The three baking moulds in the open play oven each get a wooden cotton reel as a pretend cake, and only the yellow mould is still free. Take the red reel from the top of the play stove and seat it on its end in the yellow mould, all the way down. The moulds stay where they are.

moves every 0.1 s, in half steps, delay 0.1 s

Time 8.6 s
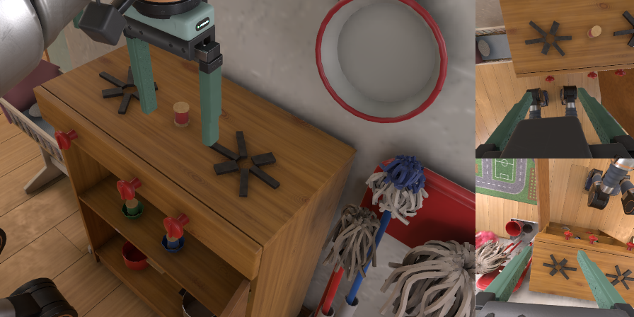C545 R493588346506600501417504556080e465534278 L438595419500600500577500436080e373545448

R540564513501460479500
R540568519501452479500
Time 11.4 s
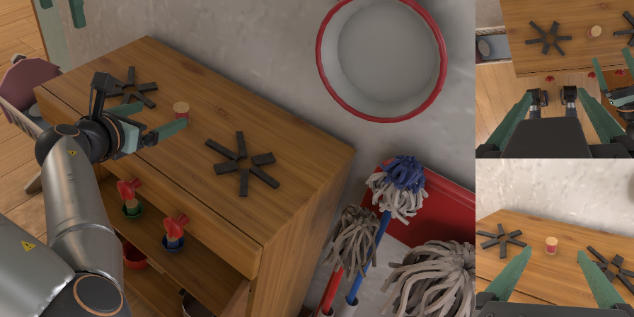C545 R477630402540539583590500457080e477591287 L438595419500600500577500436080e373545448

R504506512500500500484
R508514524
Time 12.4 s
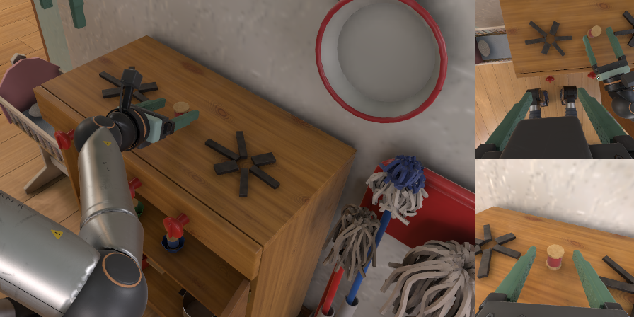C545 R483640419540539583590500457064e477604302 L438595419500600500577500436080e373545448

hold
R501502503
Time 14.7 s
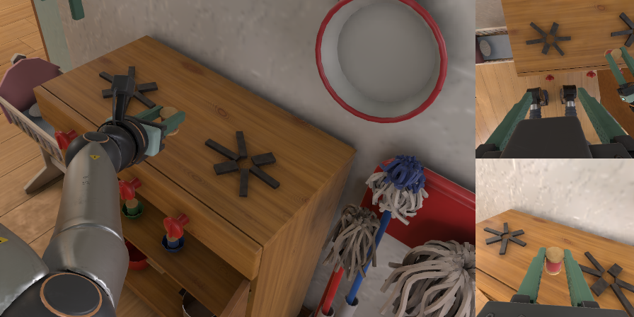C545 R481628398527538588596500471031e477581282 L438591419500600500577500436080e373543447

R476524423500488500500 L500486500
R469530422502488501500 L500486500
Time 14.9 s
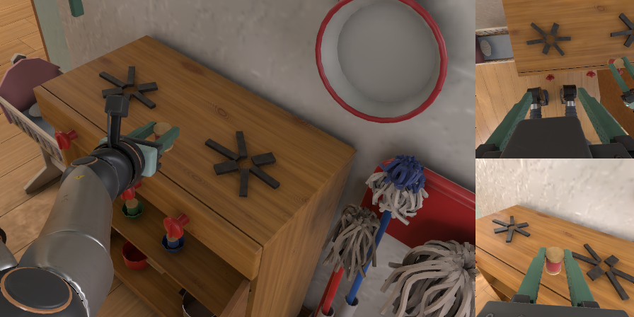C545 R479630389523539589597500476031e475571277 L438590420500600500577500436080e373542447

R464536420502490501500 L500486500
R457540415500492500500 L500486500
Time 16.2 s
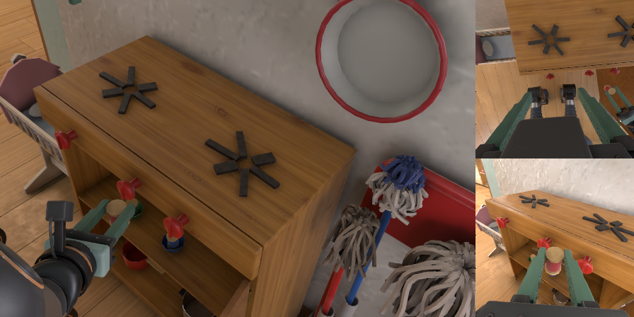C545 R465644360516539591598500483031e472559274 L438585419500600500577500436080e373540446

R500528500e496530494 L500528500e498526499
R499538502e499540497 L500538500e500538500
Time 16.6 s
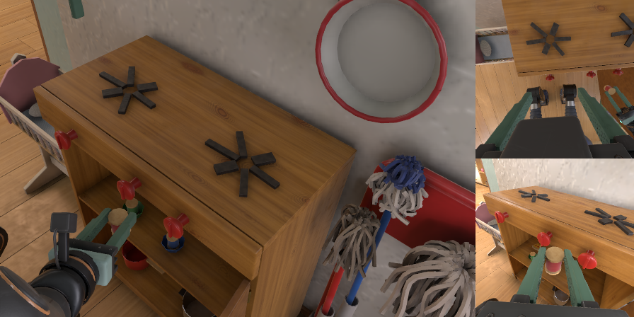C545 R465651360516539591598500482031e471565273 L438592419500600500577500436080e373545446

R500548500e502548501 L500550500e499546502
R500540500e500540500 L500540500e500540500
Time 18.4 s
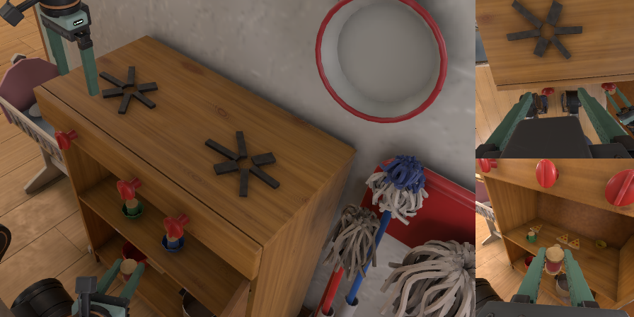C545 R465687360516539591598500482031e471602273 L438629419500600500577500436080e373583446

L500500500
hold
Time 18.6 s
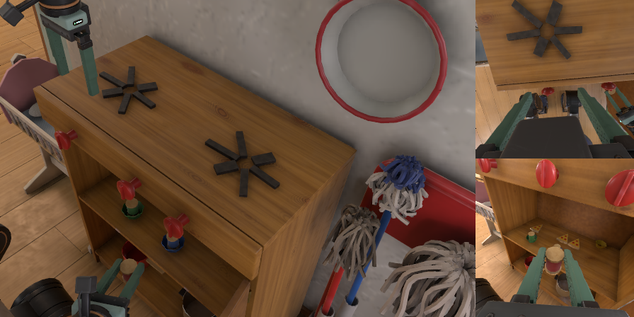C545 R465687360516539591598500482031e471602273 L438629419500600500577500436080e373584445

hold
R501508509500494500500
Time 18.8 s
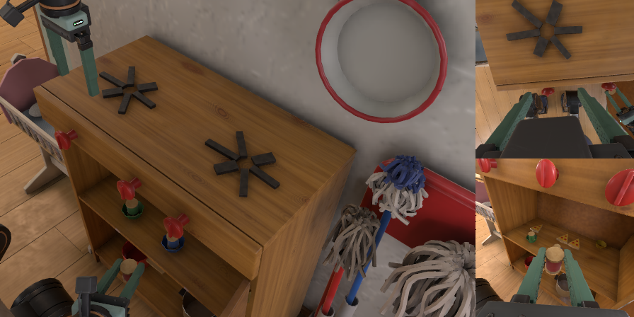C545 R465687360516539591598500482031e471603273 L438629419500600500577500436080e373584445

R501514520500488500500
R499524536500480500500
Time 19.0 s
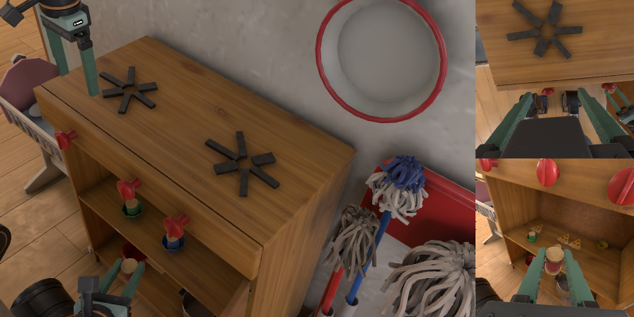C545 R465688361513539591599500485031e471603273 L438629419500600500577500436080e373584445

R500534551500472500500
R501546566500470500500
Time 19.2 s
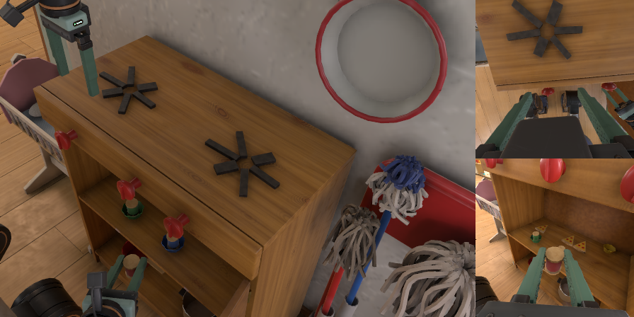C545 R465691366506539592600500494031e472607273 L438629419500600500577500436080e373584445

R503554578500472500500
R510558583
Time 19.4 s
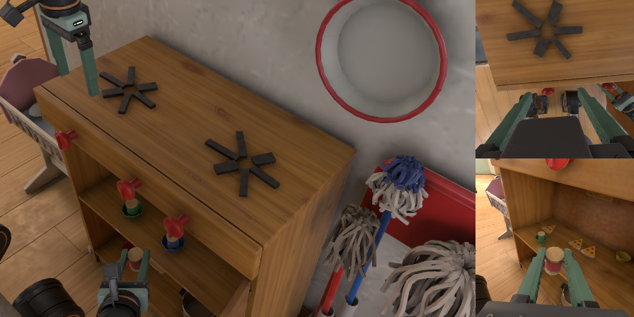C545 R465696373495538592600500505031e473614275 L438629419500600500577500436080e373584445

R518556582498500499500
R530550573498518499500
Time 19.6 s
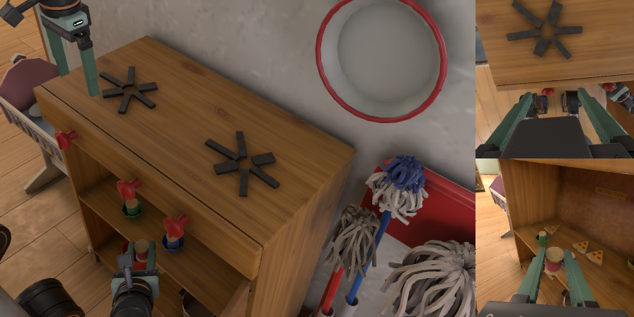C545 R466703383491538592600500509031e475625278 L438629419500600500577500436080e373584445

R542542559500532500500
R544534542500538500500
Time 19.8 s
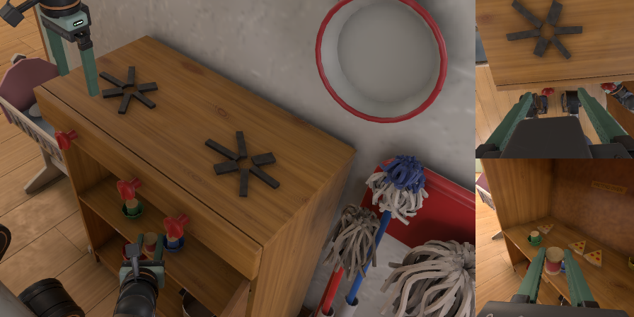C545 R470708390498539592600500502031e474634282 L438629419500600500577500436080e373584445

R545526528498538499500
R546522519497538501500
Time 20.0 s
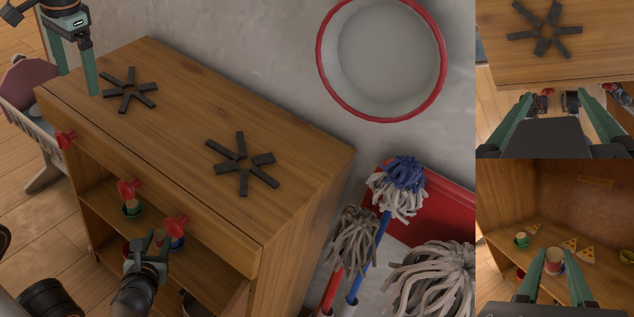C545 R474711395511538592599500488031e472643284 L438629420500600500577500436080e373584445

R547520518498538499500
R549516516498538499500
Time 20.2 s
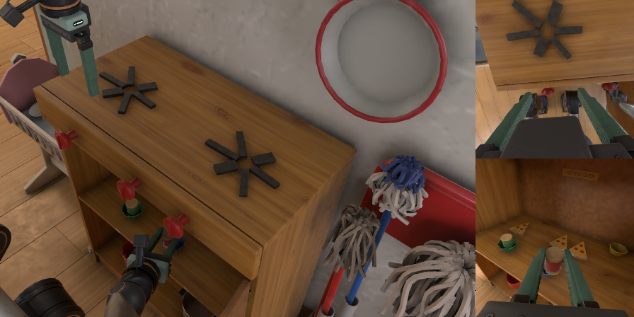C545 R479713397523538589597501475031e469648285 L438629420500600500577500436080e373584446

R549516512498538499500
R550514510500538500500
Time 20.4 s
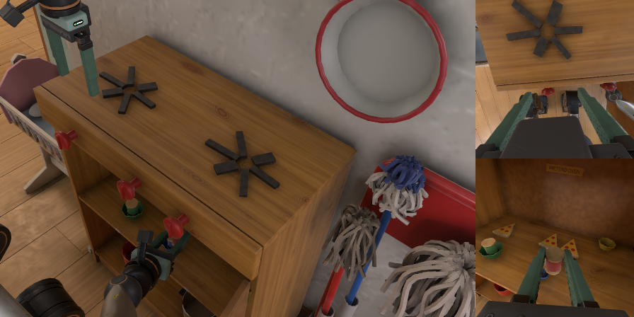C545 R484714399535539585592500462031e468652288 L438629419500600500577500436080e373584446

R550512510499536502500
R552510509499536502500
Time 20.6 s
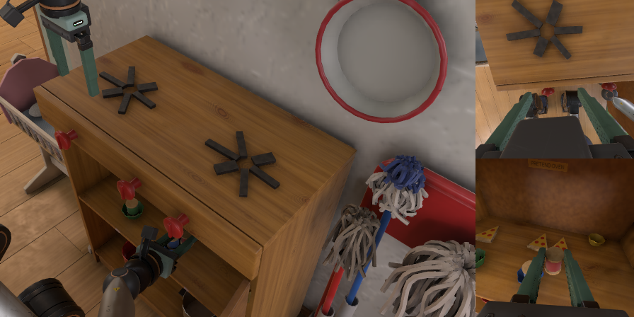C545 R490716400547539580586500449031e467656291 L438629419500600500577500436080e373584446

R551508506500536500500
R553508507500538500500
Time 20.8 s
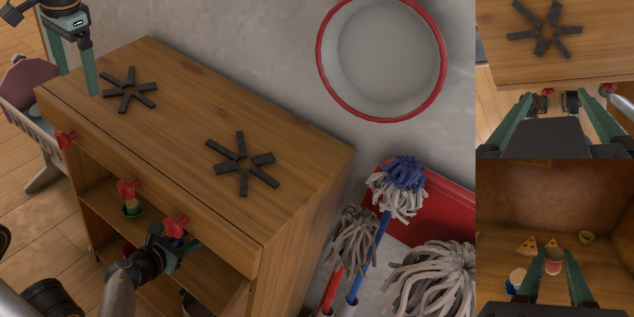C545 R495717402556539573579501439031e467659295 L438629419500600500577500436080e373584445

R554508505498538499500
R554508505498536499500
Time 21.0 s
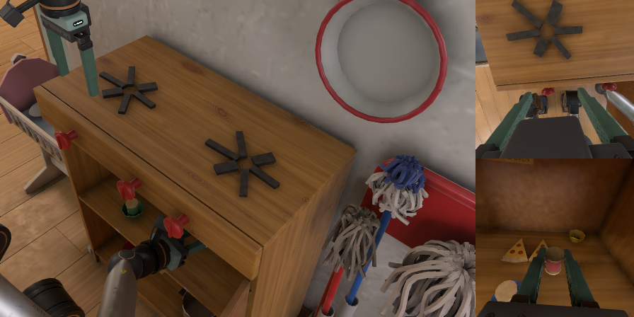C545 R501718403566539564570501428031e465663299 L438629419500600500577500436080e373584445

R554508505500536500500
R552506504500534500500
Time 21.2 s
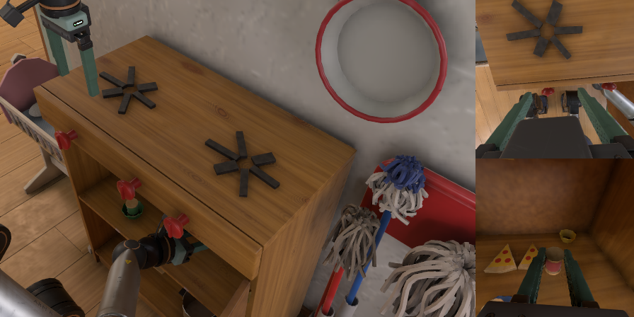C545 R507718403574539555559500420031e464666304 L438629419500600500577500436080e373584445

R546506502500530500500
R536504501500522500500
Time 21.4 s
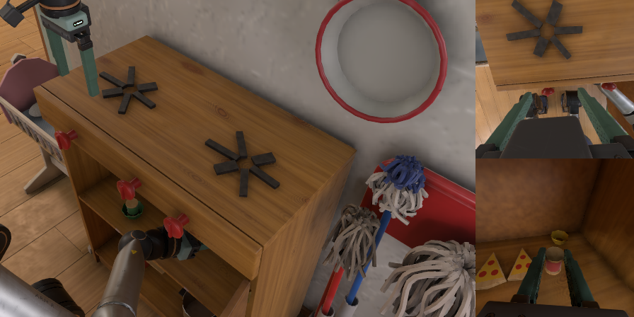C545 R513719404581539545549500413031e462669310 L438629419500600500577500436080e373584445

R525504501500516500500
hold
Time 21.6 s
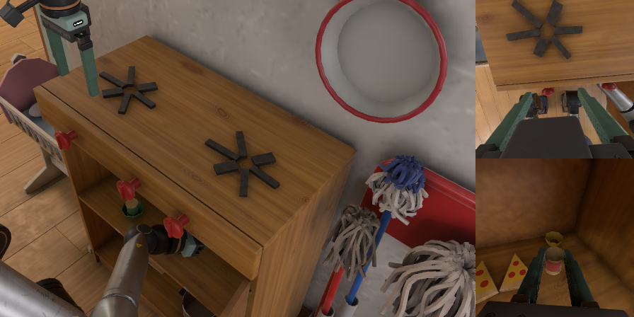C545 R517720404584539539542500409031e461670314 L438629419500600500577500436080e373584445

hold
hold
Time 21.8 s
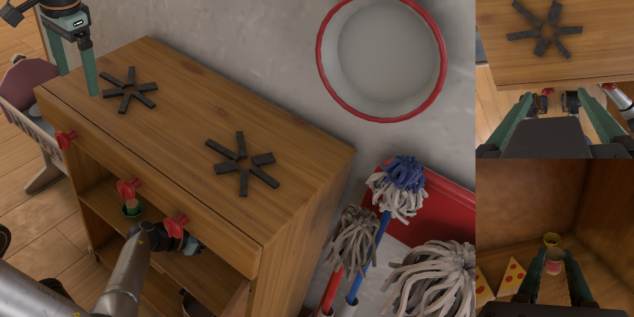C545 R517720404584539537540500408031e461671316 L438629419500600500577500436080e373584445

R514498507
R530498516
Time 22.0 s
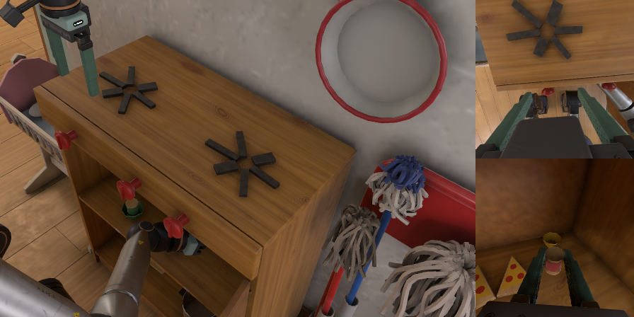C545 R518720404584539537540500408031e461671316 L438629419500600500577500436080e373584446

R548498526
R559500531499500502500
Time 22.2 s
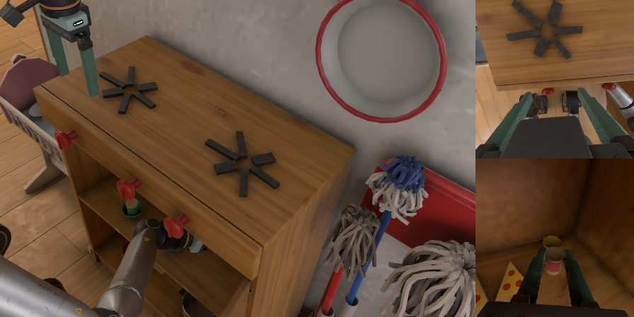C545 R522719406585539537540500408031e461670318 L438629419500600500577500436080e373584446

R565500533
R565502531
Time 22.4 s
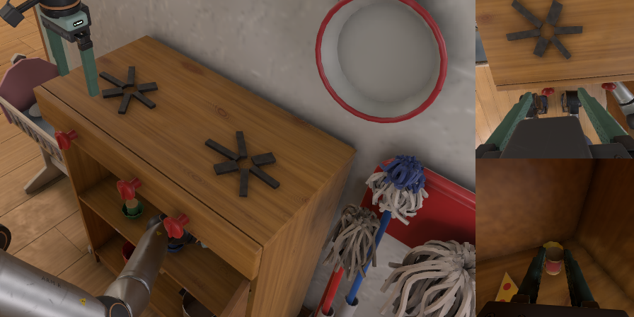C545 R529719410584539537540500408031e463669323 L438629419500600500577500436080e373584446

R556506527
R545508521
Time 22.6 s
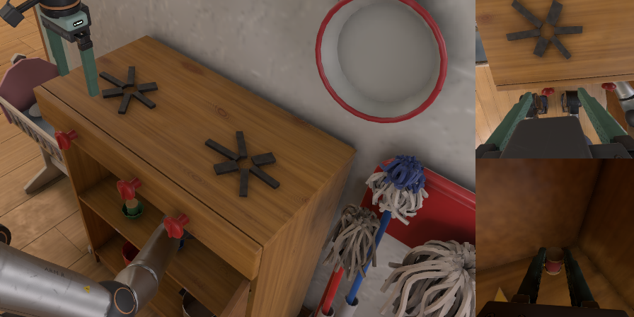C545 R536720413584539537540500408031e464668329 L438629419500600500577500436080e373584445

R530510516
R520512510
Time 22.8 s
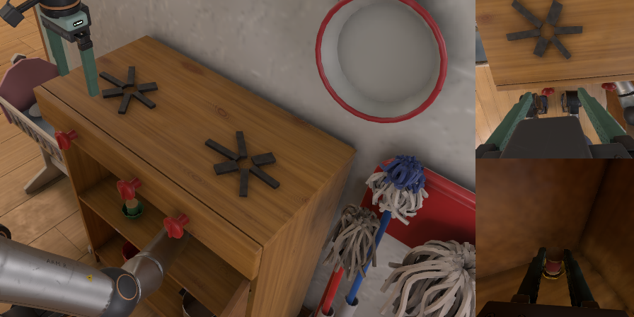C545 R541721415584539537540500408031e464667334 L438629419500600500577500436080e373584445

hold
R502502501
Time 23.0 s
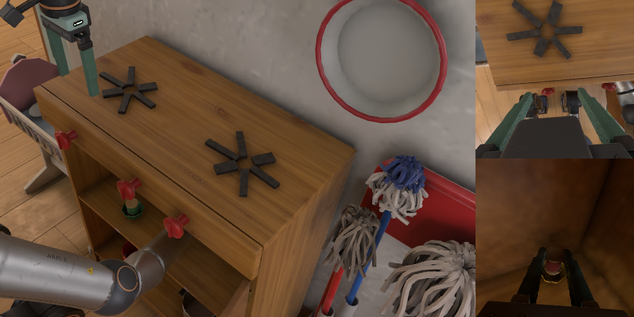C545 R542722416584539537540500408031e464666337 L438629419500600500577500436080e373584445

hold
hold
R500504500
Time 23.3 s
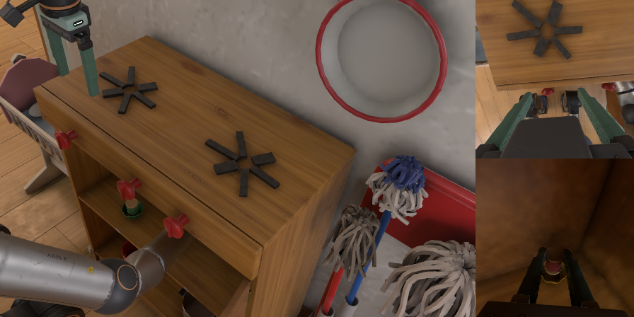C545 R542722416584539537540500408031e464666338 L438629419500600500577500436080e373584445

R502508501
R504508501
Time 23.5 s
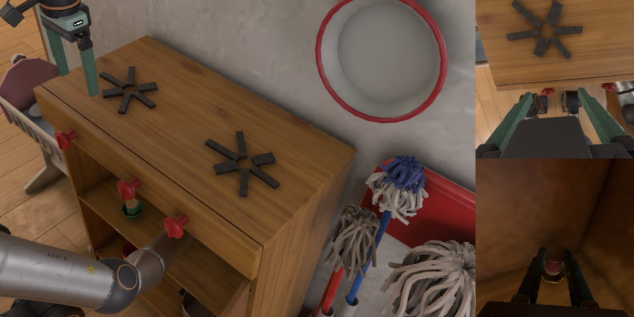C545 R542723416584539537540500408031e463666338 L438629419500600500577500436080e373584446

R502510501
R502510501
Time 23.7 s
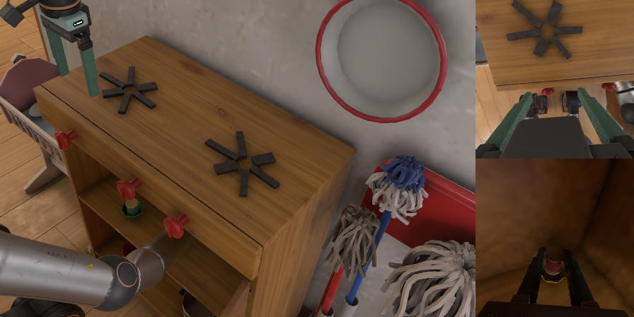C545 R543723416584539537540500408031e463666339 L438629419500600500577500436080e373584445

R502510501
R500510500
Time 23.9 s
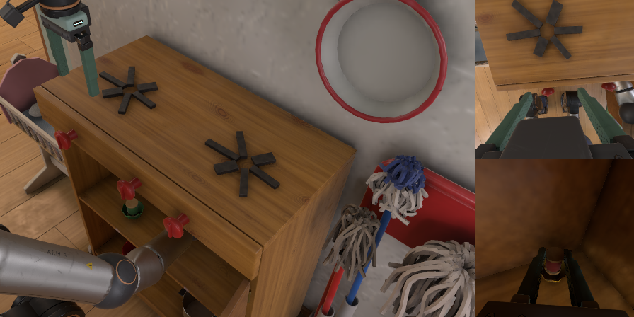C545 R543725416584539537540500408031e463666340 L438629419500600500577500436080e373584445

R500512500
R500512500
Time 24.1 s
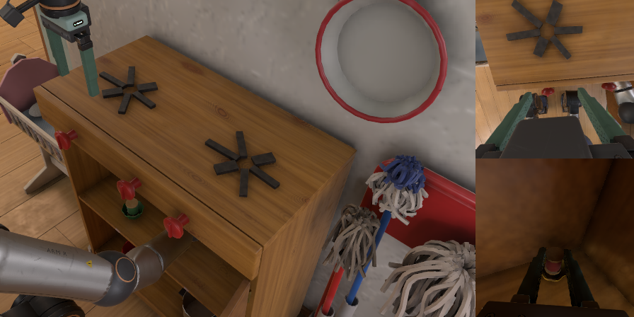C545 R543726416584539537540500408031e462666341 L438629419500600500577500436080e373584445

R500510500
R500510500
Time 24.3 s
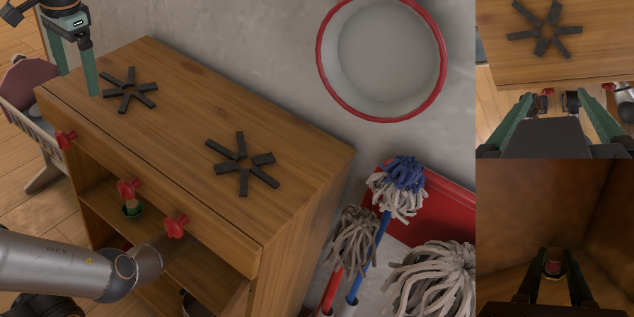C545 R543727416584539537540500408031e462666342 L438629419500600500577500436080e373584445

R500510500
R500510500
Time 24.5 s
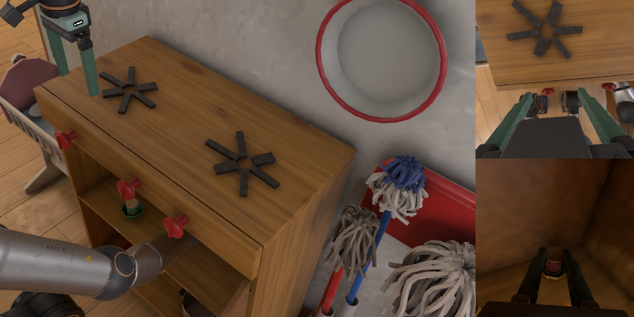C545 R543728416584539537540500408031e461666343 L438629419500600500577500436080e373584445

R500508500
R500500500
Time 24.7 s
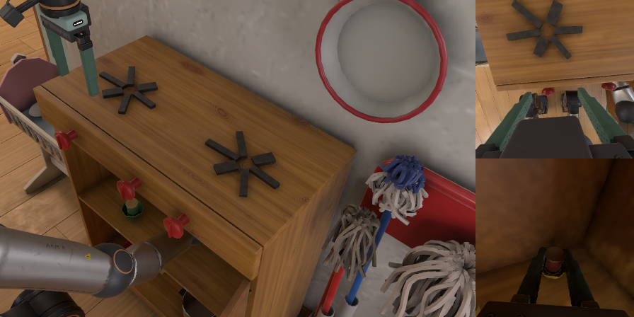C545 R543729417584539537540500408031e461666344 L438629419500600500577500436080e373584445

hold
hold
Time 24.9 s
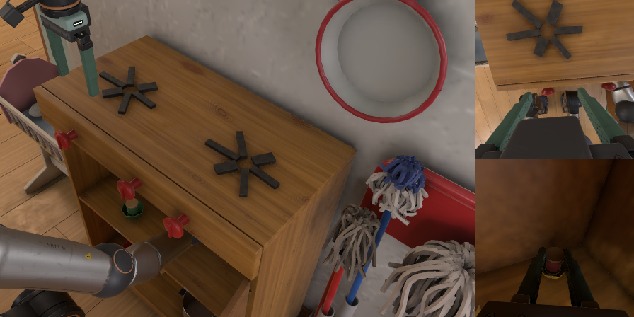C545 R543729417584539537540500408031e461666344 L438629419500600500577500436080e373584445

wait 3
R500500500500500500518
R498500499
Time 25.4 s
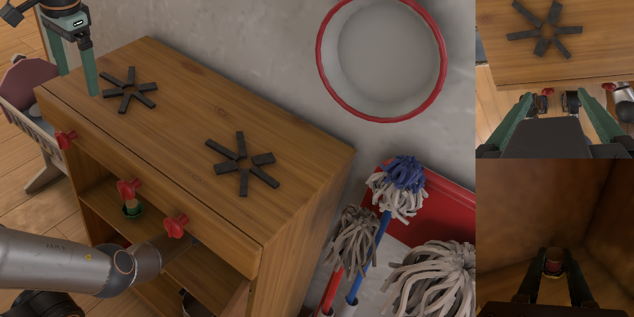C545 R543729417584539537540500408031e461666344 L438629419500600500577500436080e373584445

hold
hold
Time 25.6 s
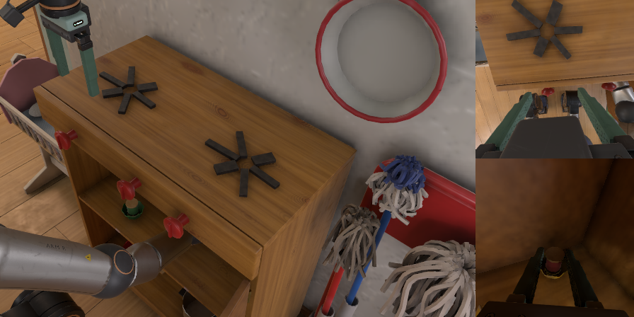C545 R543729417584539537540500408041e461666344 L438629419500600500577500436080e373584445

hold
hold
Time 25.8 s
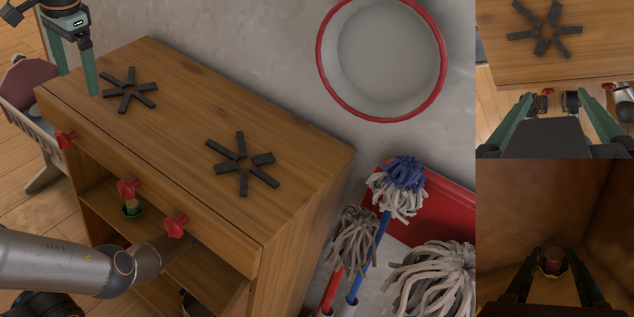C545 R543729416584539537540500408049e461666344 L438629419500600500577500436080e373584445

R489496494
R478490490
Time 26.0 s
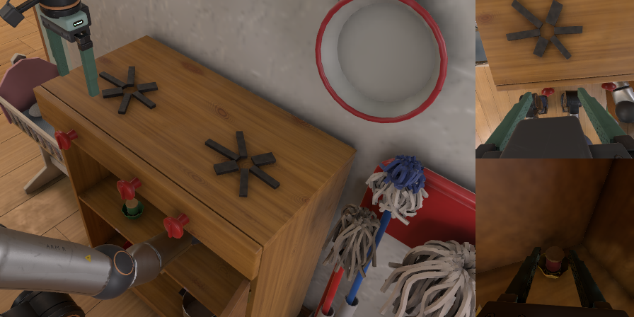C545 R543728416584539537540500408049e461666344 L438629419500600500577500436080e373584445

R464484482
R451480477
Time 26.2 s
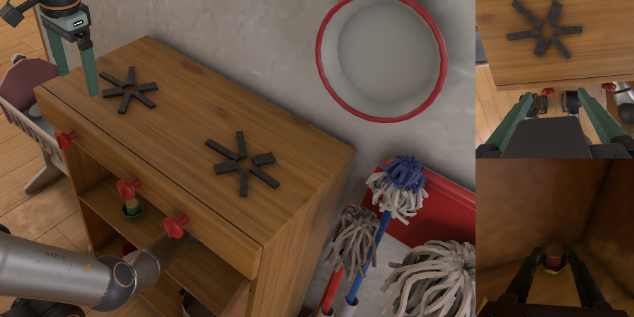C545 R540727415584539537540500408049e461667339 L438629419500600500577500436080e373584445

R435476467
R422472462
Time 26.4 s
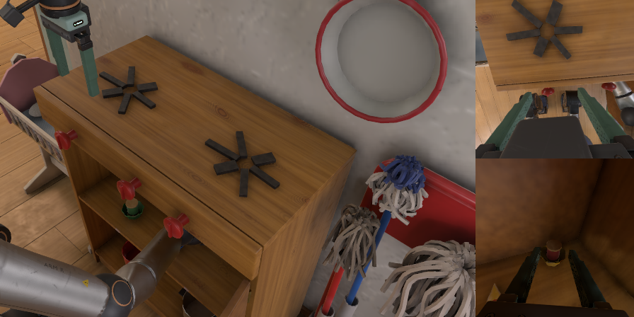C545 R533725412584539537540500408049e462669332 L438629419500600500577500436080e373584446

R415472464501494498500
R412476467501486498500
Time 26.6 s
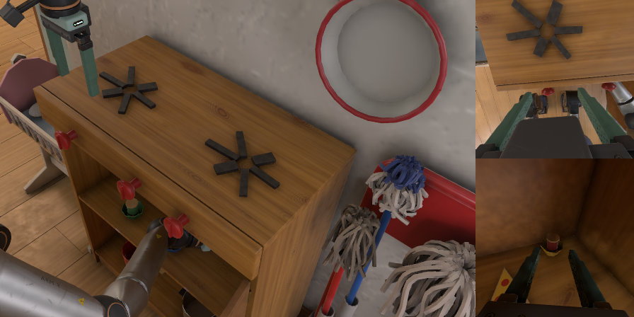C545 R525722408584540537541500409049e461670323 L438629419500600499577500436080e373584446

R419484476501476498500
R432488487503466499500
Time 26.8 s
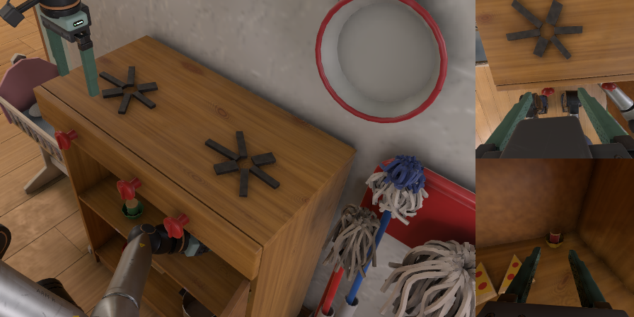C545 R515719404581539543546500411049e461670315 L438629419500600500577500436080e373584445

R440492495502462501500
R444492496500462500500
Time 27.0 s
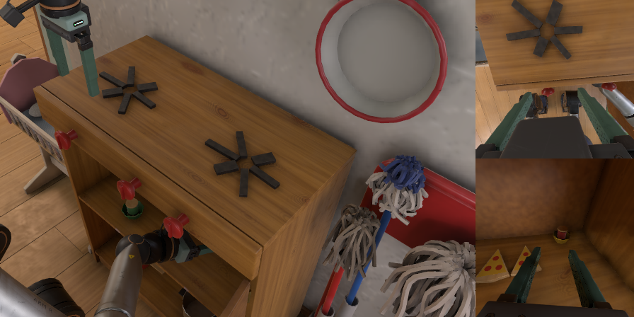C545 R508718403575539553558500418049e462668307 L438629419500600500577500436080e373584446

R446492497500464500500
R446490495501464498500
